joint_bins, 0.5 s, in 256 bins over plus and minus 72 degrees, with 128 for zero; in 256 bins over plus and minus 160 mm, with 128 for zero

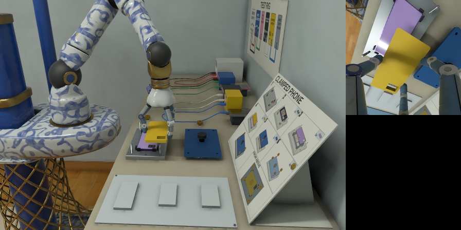R joints -41 36 -72 123 45 53 -58, 414 -108 90, 2 0 -100, 100 1 2, 86, tips 0 -57 146, 41 25 147, -42 25 146. Torso joints 486. Base. Camera 500 -982 505, -5 92 -38, 100 5 -1

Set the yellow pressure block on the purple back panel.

116 127 132 145 138 114 129 128 128 128 128 128 128 128 127 127 128 129 128 128 128
